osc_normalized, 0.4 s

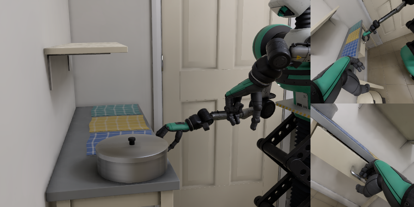R 564 -163 740, 51 0 -86, 86 0 51, 29, tips 15 25 125, 21 69 126, 5 68 126, -13 69 122, -28 71 109. L 432 328 969, 0 -1 -100, -41 91 -1, 47, tips 15 -16 125, 24 -78 125, 6 -78 125, -10 -40 66, -21 -39 60. Base. Camera 815 1139 1211, -16 -97 -21, -99 17 -2

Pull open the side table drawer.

[0.004, 0.001, 0.000, 0.000, -0.029, 0.007, 0.40, 0.000, 0.000, 0.000, 0.000, 0.000, 0.000, -0.004, 0.002, -0.003, 0.000, 0.000, 0.000, 0.000, 0.000, 0.000, 0.000, 0.000, 0.000, 0.000, 0.000, 0.000, 0.02, 0.000, 0.000, 0.000, 0.000, 0.000, 0.000, 0.000, 0.000, 0.000, 0.000, 0.000, 0.000, 0.000, 0.000, 0.000, 0.000, 0.000, 0.000]
